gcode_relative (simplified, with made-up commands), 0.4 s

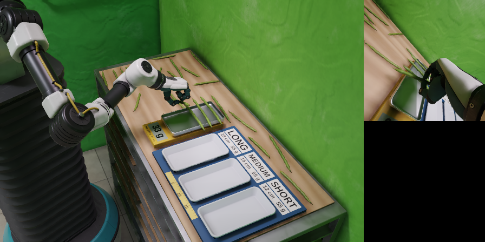R 400 -446 113, 15 -24 -96, 95 -23 21, 0, tips 18 35 106, 19 55 108, 6 44 67, -10 42 60, -22 41 54. Base. Camera -376 -1231 966, 54 54 -65, 71 -70 0

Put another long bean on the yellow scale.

G91 G1 X-2.3 Y-21.3 Z-35.6 A-0.4 B-0.9 C-5.8 S0.0
